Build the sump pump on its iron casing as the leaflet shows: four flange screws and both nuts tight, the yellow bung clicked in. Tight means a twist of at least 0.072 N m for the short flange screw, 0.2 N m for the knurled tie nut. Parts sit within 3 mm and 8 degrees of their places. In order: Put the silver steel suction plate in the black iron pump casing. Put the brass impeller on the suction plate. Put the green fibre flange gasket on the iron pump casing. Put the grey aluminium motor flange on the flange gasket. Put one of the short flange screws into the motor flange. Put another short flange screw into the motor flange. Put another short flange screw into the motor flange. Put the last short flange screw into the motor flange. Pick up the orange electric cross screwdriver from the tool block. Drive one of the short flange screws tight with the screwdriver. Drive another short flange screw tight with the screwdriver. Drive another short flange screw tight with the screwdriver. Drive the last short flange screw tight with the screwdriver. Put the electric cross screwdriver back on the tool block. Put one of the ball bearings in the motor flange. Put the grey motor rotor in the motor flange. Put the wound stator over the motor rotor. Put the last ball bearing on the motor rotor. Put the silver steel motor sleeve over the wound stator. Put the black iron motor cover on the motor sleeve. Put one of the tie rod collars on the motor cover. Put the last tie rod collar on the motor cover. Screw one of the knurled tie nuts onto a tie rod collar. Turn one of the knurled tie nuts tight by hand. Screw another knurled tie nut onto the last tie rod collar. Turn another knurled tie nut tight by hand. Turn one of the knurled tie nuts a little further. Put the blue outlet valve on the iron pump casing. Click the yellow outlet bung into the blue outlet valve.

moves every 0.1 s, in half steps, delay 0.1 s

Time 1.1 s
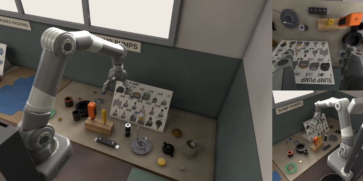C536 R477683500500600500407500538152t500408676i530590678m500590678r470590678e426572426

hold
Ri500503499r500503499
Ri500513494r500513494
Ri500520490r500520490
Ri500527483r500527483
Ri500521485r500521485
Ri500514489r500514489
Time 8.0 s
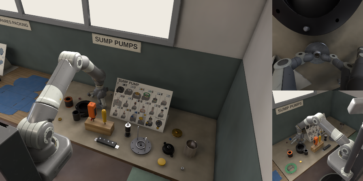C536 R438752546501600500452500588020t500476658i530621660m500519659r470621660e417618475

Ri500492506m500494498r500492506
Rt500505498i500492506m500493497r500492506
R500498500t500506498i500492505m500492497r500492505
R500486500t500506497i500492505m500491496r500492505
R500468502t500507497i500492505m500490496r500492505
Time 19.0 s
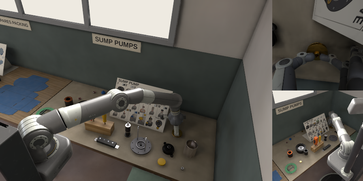C536 R580749477523597495519500598013t500479658i530608670m500516660r470605672e479652440

R500462498i500498501r500504498
R501426494m500490495
R500398490i500498501
R500380480i500497502
R498376471500502500500i500496502r500499500e481412494
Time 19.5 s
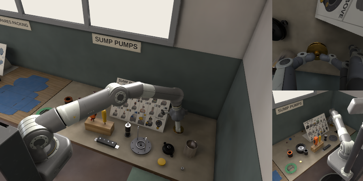C536 R581731476524597496519500598013t500480659i530605672m500516660r470608670e477635439

R491378464
R480382459t500507496r500497502
R455390460i500497501r500495503e449390490
R431402468e430386494
R405426485i500497501r500498501e417392498
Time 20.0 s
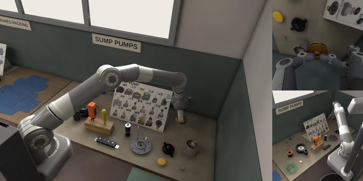C536 R574700465524597496519499598013t500480659i530600674m500516660r470603673e464605436

R386450500i500496502r500499500
R376472516
R374486528i500497501r500498501
R377496537r500496502
R378500541
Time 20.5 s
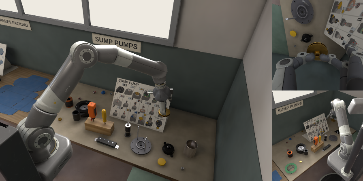C536 R542690468524597496519499598012t500480659i530595676m500516660r470601674e439583435

R379504543
R381506546
R382510548
R382510550r500498500
R384512550
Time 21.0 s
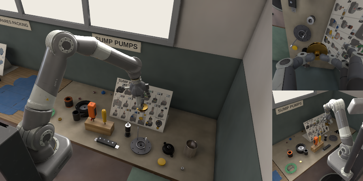C536 R509692481524597496519499598012t500480659i530594676m500516660r470597675e420574434

R386514553r500498501e445492510
R388514553e447494512
R385514555e451496509
R386516553e455500510
R388518553e456504514
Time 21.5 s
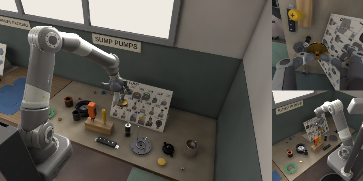C536 R476696495524597496520500598012t500480659i530594676m500516660r470595676e405573437

R389520556500498502500e458508518
R389520556
R388522553
R389526554
R391532554
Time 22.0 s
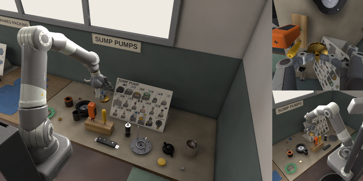C536 R445702510524597495519500598012t500480659i530594676m500516660r470595677e393576443

R391536554
R396546551
R401556546
R421572537
R442582527
